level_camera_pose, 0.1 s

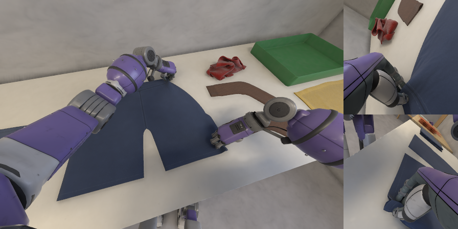R 199 475 157, -2 100 0, -97 -2 -23, 15, tips 15 33 125, 21 63 125, 4 62 125, -12 53 122. L -22 473 534, -9 94 33, -96 1 -30, 9, tips 15 -32 125, 21 -58 126, 4 -53 126, -12 -53 122. Base. Head 5 58. Camera 490, 0 85 53, 100 0 0
R550619289498600500403498477015t500500500i500500500m500500500r500500500 L495618383491594533404501470009t500500500i500500500m500500500r500500500 B500500500 E500500

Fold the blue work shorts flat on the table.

R550620289499600500403499477008t500506500i500501500m500495500r500494499 L494619383490594533404501470000t500492499i500509499m500506499r500506500
